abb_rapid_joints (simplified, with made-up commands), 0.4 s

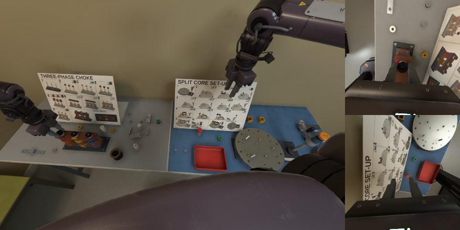R joints 136 61 -133 104 -84 20 36, 456 -355 313, 0 0 -100, -100 0 0, 33. L joints 97 51 -125 61 -65 17 -1, 547 465 131, 0 0 -100, 97 -24 0, 27. Torso joints 868. Base. Camera 126 -17 708, 55 -14 -82, -24 -97 0
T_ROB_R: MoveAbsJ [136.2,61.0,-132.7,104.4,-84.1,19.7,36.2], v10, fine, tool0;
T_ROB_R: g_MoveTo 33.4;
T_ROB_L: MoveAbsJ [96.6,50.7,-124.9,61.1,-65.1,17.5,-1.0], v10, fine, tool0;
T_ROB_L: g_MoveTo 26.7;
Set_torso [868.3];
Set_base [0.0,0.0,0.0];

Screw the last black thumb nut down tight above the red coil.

T_ROB_R: MoveAbsJ [136.1,61.1,-132.8,104.4,-83.9,19.5,36.3], v10, fine, tool0;
T_ROB_L: MoveAbsJ [96.2,50.7,-124.4,60.9,-65.2,17.3,-48.9], v10, fine, tool0;
T_ROB_L: g_MoveTo 12.4;
Set_torso [869.5];
